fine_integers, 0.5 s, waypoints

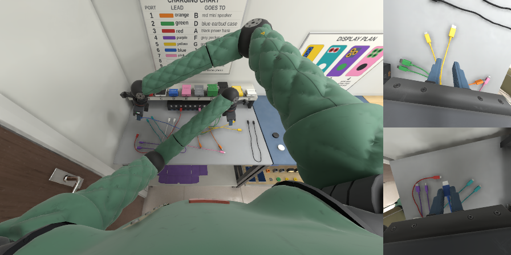R 683 206 942, 5 33 -94, 99 -13 0, 15. L 600 -334 890, -5 -23 -97, -98 20 0, 26. Base. Head -9 54. Camera 137 -15 1549, 57 -9 -82, -16 -99 0
68345,20644,94164,-21693,-19136,-3819,1500,59986,-33427,88964,18583,-22853,2221,2594,0,0,0,-1636,9476

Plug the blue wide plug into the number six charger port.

68349,20636,94168,-21683,-19161,-3817,1,62679,-23351,92801,20201,-22208,1872,2594,1,-3,-2,-1629,9474
